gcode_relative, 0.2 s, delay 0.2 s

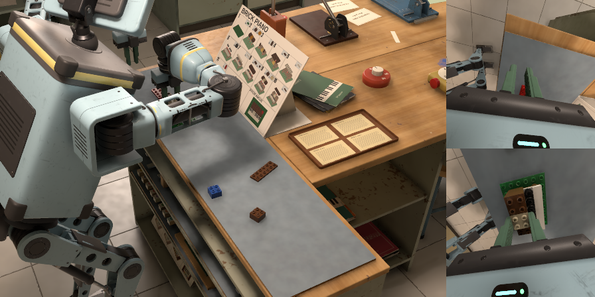R 417 54 880, 0 0 -100, 99 -14 0, 30. L 429 333 895, 0 0 -100, 99 -13 0, 18. Base. Camera -414 -1357 1993, 46 62 -63, 80 -60 0

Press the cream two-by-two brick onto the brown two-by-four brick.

T1 G91 G1 X0.0 Y0.0 Z0.0 A0.0 B0.0 C0.0 S46.4
